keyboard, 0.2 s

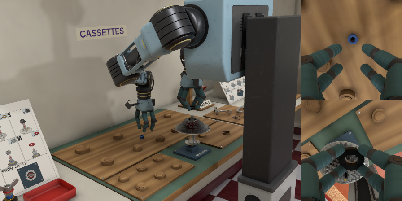R 152 362 1210, 0 100 0, 95 0 31, 19, tips 19 -18 130, 19 17 130, -19 17 130, -19 -17 130. L -42 479 1299, 0 100 0, -47 0 88, 29, tips 19 23 131, 19 -23 131, -19 -23 131, -19 23 131. Base. Camera 530, -1 27 96, 100 4 0

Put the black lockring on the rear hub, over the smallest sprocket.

R> a5 r9 s18 q8 x15
